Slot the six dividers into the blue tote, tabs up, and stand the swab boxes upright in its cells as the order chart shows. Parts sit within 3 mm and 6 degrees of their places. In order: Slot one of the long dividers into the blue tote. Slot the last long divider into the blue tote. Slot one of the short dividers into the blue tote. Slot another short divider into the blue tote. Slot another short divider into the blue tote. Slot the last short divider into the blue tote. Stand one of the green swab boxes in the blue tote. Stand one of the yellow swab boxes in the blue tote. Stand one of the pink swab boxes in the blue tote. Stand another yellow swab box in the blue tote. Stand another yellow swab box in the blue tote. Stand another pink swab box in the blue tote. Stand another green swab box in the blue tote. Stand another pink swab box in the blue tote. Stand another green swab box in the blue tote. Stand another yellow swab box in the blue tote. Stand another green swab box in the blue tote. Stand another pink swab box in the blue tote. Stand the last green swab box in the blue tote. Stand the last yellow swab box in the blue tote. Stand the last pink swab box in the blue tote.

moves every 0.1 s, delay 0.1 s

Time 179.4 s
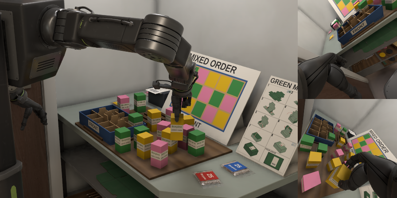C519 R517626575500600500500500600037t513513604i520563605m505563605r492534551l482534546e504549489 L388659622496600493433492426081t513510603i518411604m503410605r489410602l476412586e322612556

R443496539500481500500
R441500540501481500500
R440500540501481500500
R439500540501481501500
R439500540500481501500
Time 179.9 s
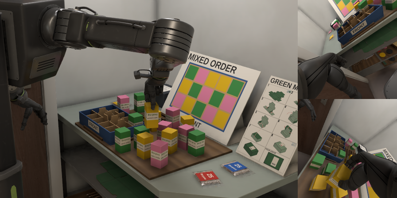C519 R492624593500600500470500595037t513513604i520563605m505563605r492535550l482534545e514555503 L388659622496600493433492426081t513510603i518411604m503410605r489410602l476412586e322612556

R439500539500482501500
R440500539500482500500e519520569
R442501537501482500500
R454505530501485500500
R467510521501490500500
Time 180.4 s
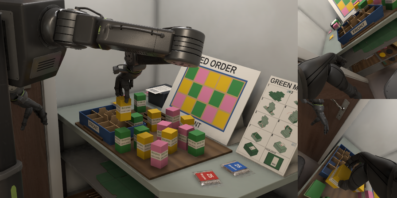C519 R468625609500600500446500584037t513513604i520563605m505563605r492535550l482534545e522563530 L388659622496600493433492426081t513510603i518411604m503410605r489410602l476412586e322612555

R482509511500495500500
hold
R497501500
hold
hold
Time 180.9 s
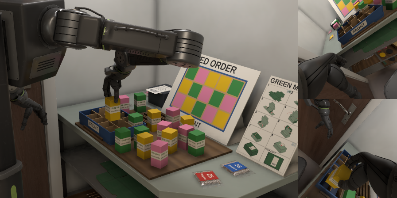C519 R464627612500600500443500582037t513513604i520563605m505563605r492535550l482534545e522566536 L388659622496600493433492426081t513510603i518411604m503410605r489410602l476412586e322612556

hold
hold
R500500499
hold
hold
R499499499
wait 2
R497510500500499499500
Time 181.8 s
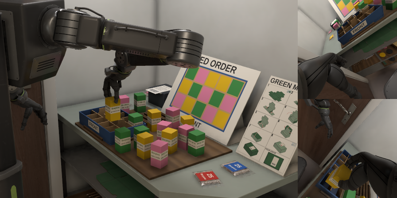C519 R464627611500600500443500582037t513513604i520563605m505563605r492535550l482534545e522566536 L388659622496600493433492426081t513510603i518411604m503410605r489410602l476412586e322612556

R496521501500498498500
R496533501
R498538501
R499540500
R499539500500501500500
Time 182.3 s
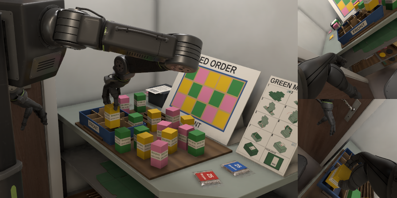C519 R463638612501600500441501581037t513513604i520563605m505563605r492535550l482534545e521571539 L388659622496600493433492426081t513510603i518411604m503410605r489410602l476412586e322612556

R499531499
R499522499
R499512499
hold
hold
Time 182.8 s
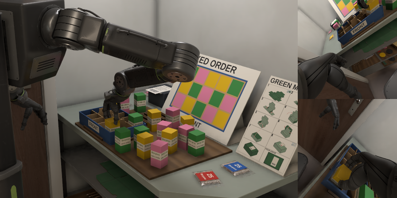C519 R463649612501600499442501581037t513513604i520563605m505563605r492535550l482534545e519576540 L388659622496600493433492426081t513510603i518411604m503410605r489410602l476412586e322612556

hold
Rt500503500i500499500m500498499
R500501500t501500500i500499500m500499500
Rt500499500i500501500m500501500
Rt500498500i500502500m500502500
R499500500t500498500i500503500m500503500
R499498500t500497500i500503500m500503500
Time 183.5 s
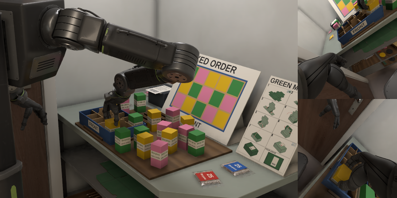C519 R463649612501600499442501582042t513511605i520565605m505565605r492535550l482534545e519576540 L388659622496600493433492426081t513510603i518411604m503410605r489410602l476412586e322612556

R499488499t500494500i500508500m500509500r500500502l500500501
R502477497501498500500r500499503l500499503
R513474485501496500500t500497500r500498503l500499503
R526478470500493500500r500499503l500499503
R538488457500491500500
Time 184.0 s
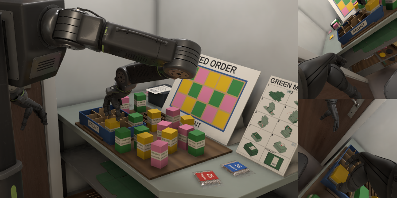C519 R468642606502600500438501579055t513505605i520573605m505574605r492533554l482533549e521570534 L388659622496600493433492426081t513510603i518411604m503410605r489410602l476412586e322612556

R545494450500491501500
R547499447500491501500r500500501l501500501
R548500447500491501500
R548501447500491500500
R549502447500491500500
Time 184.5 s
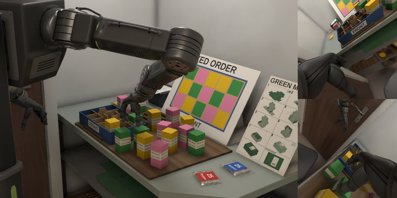C519 R486641587501600501429500571055t513505605i520573605m505574605r492533555l483533550e517559510 L388659622496600493433492426081t513510603i518411604m503410605r489410602l476412586e322612556

R549504447499491500500
R547506449499491500500
R539508456499492501500
R530508467500494500500
R518506480500496500500
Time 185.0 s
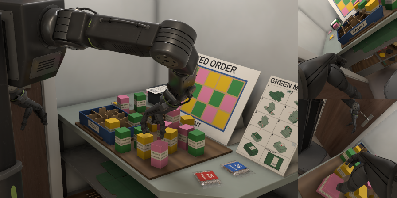C519 R505644567500600501421499562055t513505605i520573605m505574605r492533555l483533550e511554499 L388659622496600493433492426081t513510603i518411604m503410605r489410602l476412586e322612556

hold
R502501497
hold
hold
R499505501499500500500t500503500i500496500m500497500
R499510502t500505500i500494500m500495500
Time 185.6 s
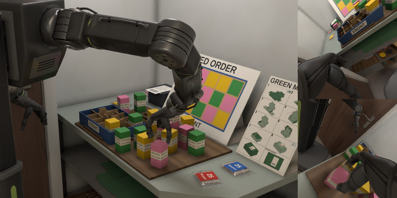C519 R506645565500600501421499561055t513505605i520573605m505574605r492533555l483533550e511554498 L388659622496600493433492426081t513510603i518411604m503410605r489410602l476412586e322612556

R499514502499500500500m500495500
R499515501t500505500i500495500m500495500
R499510500t500504500i500495500m500495500
Rt500504500i500495500m500495500
R499501500t500504500i500495500m500495500
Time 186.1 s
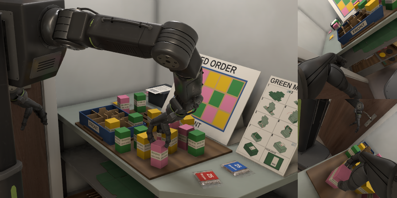C519 R506650565500600500421500561040t513512605i520564605m505565605r492533555l483533550e513556501 L388659622496600493433492426081t513510603i518411604m503410605r489410602l476412586e322612556

Rt500499500i500501500m500495500
Rt500501500i499500500m500499500
Rt500506499i499498500m500498499r500501499l500500499
R499498500t500508499i500497500r500500498l500500498
R499494501i500496500m500497499r500500497
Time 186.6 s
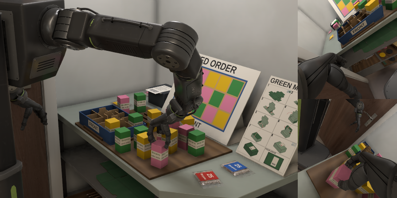C519 R506650565500600500421500561038t513513604i520563605m505564605r492534554l482533549e513556501 L388659622496600493433492426081t513510603i518411604m503410605r489410602l476412586e322612556

R499483501l500500498
R499471501m500496499r500500498l500500498
R499456500r500500498e486490477
R498445501500501500500r500501498l500501498e483490474 Le499499501
R494444508499503500500e484492477
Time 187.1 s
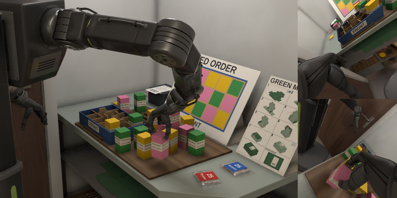C519 R506637566500600500421500561037t513513604i520563606m505563605r492534551l482533546e509553495 L388659622496600493433492426081t513510603i518411604m503410605r489410602l476412586e322612556

R488449518499506500500
R479467533500508500500
R472483546500509500500
R467495554500509500500
R465499557500508501500
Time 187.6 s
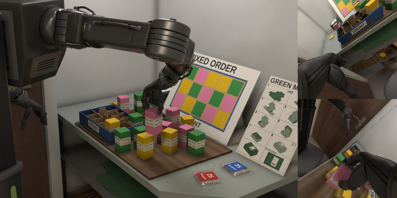C519 R497624581501600499428501570037t513513604i520563606m505563605r492534550l482534545e510553497 L388659622496600493433492426081t513510603i518411604m503410605r489410602l476412586e322612556

R464500557501508501500
R464500557501508500500
R464500557501509500500
R464500557501509500500
R464500556501508500500e514513561
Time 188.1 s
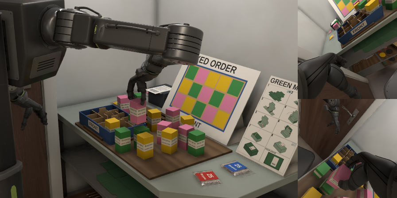C519 R484624602500600498436501577037t513513604i520563606m505563605r492534550l482534545e520559518 L388659622496600493433492426081t513510603i518411604m503410605r489410602l476412586e322612556

R466500554501508500500
R473505543501506500500
R481510529501504500500
R489510514
R495506505t502506499r499501499
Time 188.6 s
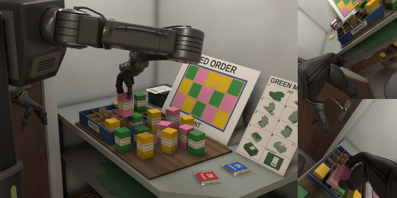C519 R474627619500600499442501582037t513513604i520563606m505563605r492534550l482534545e522564537 L388659622496600493433492426081t513510603i518411604m503410605r489410602l476412586e322612556

hold
hold
hold
R498508500t499506500m500498500
R498516501499500501500
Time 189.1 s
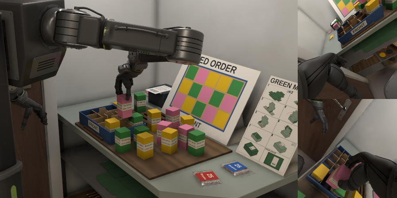C519 R474628619500600499442500582037t514513604i520563606m505563605r491535549l482534545e522564538 L388659622496600493433492426081t513510603i518411604m503410605r489410602l476412586e322612556

R498525501
R499529500
R499533500
R499534499
R498532499
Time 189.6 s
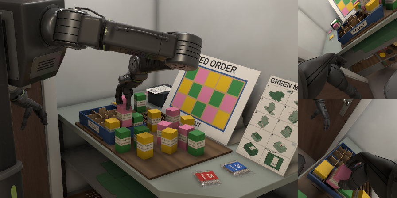C519 R474640619499600498442501582038t513513605i520563606m505563606r491535549l482534545e521570541 L388659622496600493433492426081t513510603i518411604m503410605r489410602l476412586e322612556

R499527499
R499521499500501500500
R499514500
R500508499
R499503500
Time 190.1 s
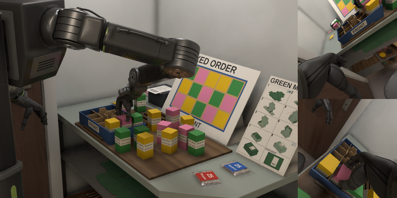C519 R474649619498600498443501582037t513513605i520563606m505563606r491535549l482534545e520574542 L388659622496600493433492426081t513510603i518411604m503410605r489410602l476412586e322612556

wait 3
R500501500t500503500i500498500m500498500
Rt499500500i500499500m500499500
Rt500499500i500501500m500501500
Rt500498500i500502500m500502500
Rt500498500i500503500m500503500
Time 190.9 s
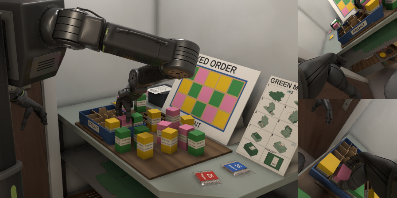C519 R474649619498600498443501582040t513512605i520564606m505564606r491535549l482534545e520574543 L388659622496600493433492426081t513510603i518411604m503410605r489410602l476412586e322612556

R499498499t500497500i500503500m500503500
R499489499500499500500t500493500i500509500m500508500r500500502l500500501e502492500
R502478497501498500500t500495500r500498503
R515474489501494499500l500500501
R531478478501490499500i500501500r500499503l500500501
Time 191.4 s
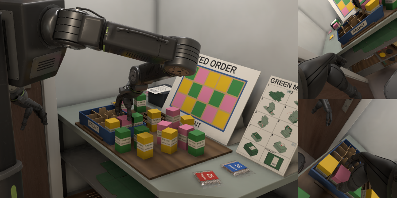C519 R475644619499600499441500581055t513506605i520573606m505573606r491533552l482534546e521570541 L388659622496600493433492426081t513510603i518411604m503410605r489410602l476412586e322612556

R545487469500488499500l500500501
R553494463500487500500l500500501
R556499462500488500500r500500502l500500501
R557501461501487500500l500500501
R557504462501487500500l500500501
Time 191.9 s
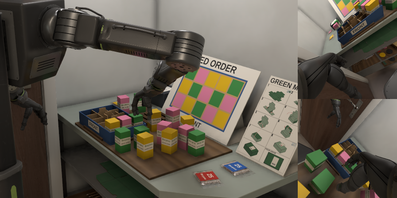C519 R496641604500600499428500569055t513505605i520573606m505573606r491533555l481534548e521564525 L388659622496600493433492426081t513510603i518411604m503410605r489410602l476412586e322612556

R555506463501488500500
R546508468500490500500l501499502
R535508476500492499500
R520506486500495499500
hold
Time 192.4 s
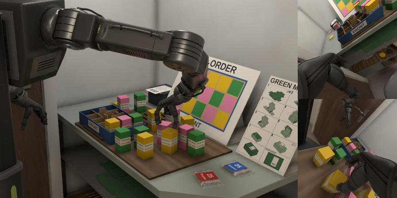C519 R515644592500600501419499559056t513505605i520573606m505573606r491533556l482533550e519563519 L389659622496600493433492426081t513510603i518411604m503410605r489410602l476412586e322612556

hold
R499499500
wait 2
R500504500t500504500i500498500m500495500
R499509500
R499513500t500504500i500497500m500495500
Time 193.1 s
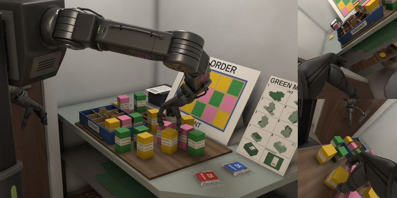C519 R515645592500600500419500558052t513507605i520572606m505571606r491533556l482533550e519564519 L388659622496600493433492426081t513510603i518411604m503410605r489410602l476412586e322612556

R499513500t500504500m500494500
R499509500t500504500i500497500m500494500
Rt500504500i500497500m500494500
R499501500500500499500t500504500i500496500m500494500
Rt500499500i500495500m500499500
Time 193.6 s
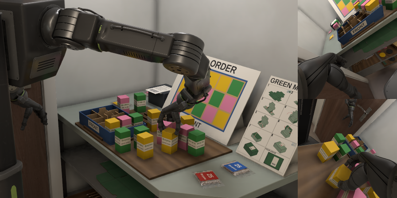C519 R515650592500600500419500558041t513512605i520568606m505563606r491533556l482533550e520565521 L388659622496600493433492426081t513510603i518411604m503410605r489410602l476412586e322612556

Ri500494499m500500499
Ri500494500
R499497500i500494500
R499493500t500502500i500499500m500499500
R499481500t500508499i500499499m500497499r500501499l500500499
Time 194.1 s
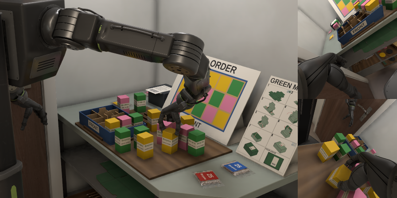C519 R515649592500600500419500558040t513510605i520561606m505563605r491533556l482533550e520565521 L388659622496600493433492426081t513510603i518411604m503410605r489410602l476412586e322612556

R499467500r500500497l500500498
R498450500t500508499i499497499m500496499
R497440502499502500500t500506500i499495500l501500498
R488443512499505500500r500500498l501501498
R478455525499508499500r500500498
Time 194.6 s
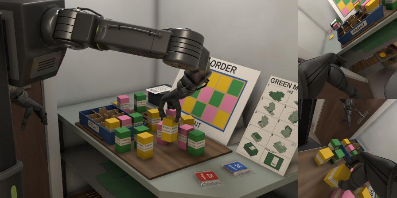C519 R515633592501600500419501559037t513512605i520562606m505562605r491533553l482533547e519559514 L388659622496600493433492426081t513510603i518411604m503410605r489410602l476412586e322612556

R465473539499510499500i500497499l500500498e506497517
R458487548499511499500
R453495553499511499500t501507499r500501499l500500499
R452498554499510499500
R451499554500510499500
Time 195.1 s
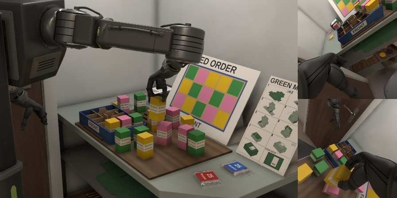C519 R499624611503600497430504571037t513511605i520561605m505561605r492534550l482534545e522560527 L388659622496600493433492426081t513510603i518411604m503410605r489410602l476412586e322612556

R451500554500510499500e503508557
R451500554500510500500e500505559
R453501552500510500500
R462506542500508500500
R472510529500506499500
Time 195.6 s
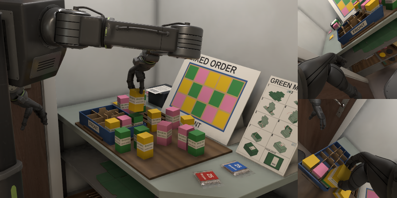C519 R482624631503600496439505579037t513512605i520561605m505561605r492534550l482534545e522563550 L388659622496600493433492426081t513510603i518411604m503410605r489410602l476412586e322612556

R484510515
hold
hold
R499500499501500500500
hold
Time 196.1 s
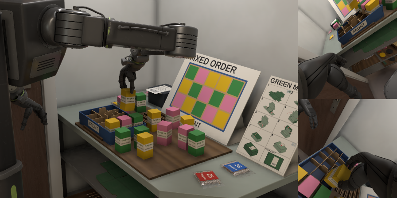C519 R477627637503600495442506582037t513512605i520561605m505561605r492534550l482534545e520565556 L388659622496600493433492426081t513510603i518411604m503410605r489410602l476412586e322611556

hold
R498503501503499495500
R496507502505498490500
R496516502505498490500
R496525501
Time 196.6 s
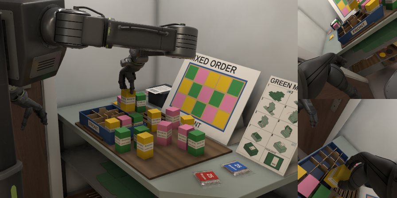C519 R476629638511599500442506581037t513512605i520561605m505561605r492534550l482534545e520565556 L388659622496600493433492426081t513510603i518411604m503410605r489410602l476412586e322611556

R498533499
R499536499501500499500
R500536499
R499534498
R499527498
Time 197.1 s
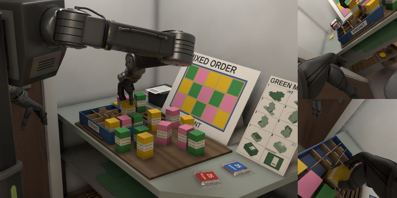C519 R476644638513599501441507581037t513512605i520561605m505561605r492534550l482534545e518572558 L388659622496600493433492426081t513510603i518411604m503410605r489410602l476412586e322611556

R499519499e497507504
R499510499
hold
hold
hold
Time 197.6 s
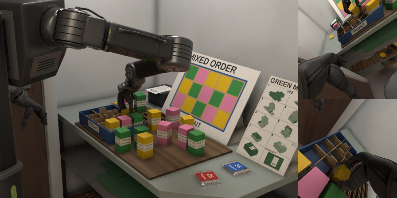C519 R476649637513599502441507581037t513511604i520561605m505561605r492534550l482534545e517574559 L388659622496600493433492426081t513510603i518411604m503410605r489410602l476412586e322612556

R499500500t500503500i500498500m500499500
R499499501t500500501i500499500m500499500
Rt500499500i500501500m500501500
Rt500499500i500502500m500502500
Rt500499499i500503500m500503500
R499498499t500498500i500503500m500503500
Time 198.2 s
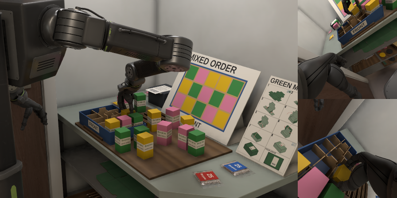C519 R476649638513599501442507581041t513509605i520563605m505563605r492534550l482534545e517574559 L388659622496600493433492426081t513510603i518411604m503410605r489410602l476412586e322612556

R499492499500501500500
R501484499t500499500
R509477496500503502500
R519475492500505504500i500501500m500501500r500500501l500500501
R534483486500507506500t500502500i500502500m500502500r500500502l500499502
